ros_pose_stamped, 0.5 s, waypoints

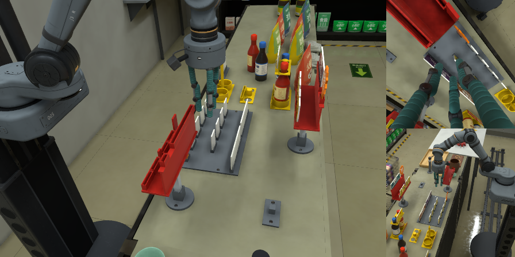R 560 121 191, -2 -1 -100, -100 0 2, 33. Base. Camera 763 -552 649, -28 75 -60, 95 29 -9
pose: {position: {x: 0.5596, y: 0.1206, z: 0.1912}, orientation: {x: 0.709, y: -0.705, z: -0.006, w: 0.011}}
gripper: {position: 0.0325}
base: {forward: 0.0000, left: 0.0000, turn_left: 0.000}

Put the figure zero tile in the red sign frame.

pose: {position: {x: 0.5629, y: 0.1611, z: 0.0873}, orientation: {x: 0.709, y: -0.705, z: -0.001, w: 0.002}}
base: {forward: 0.0000, left: -0.0002, turn_left: 0.000}
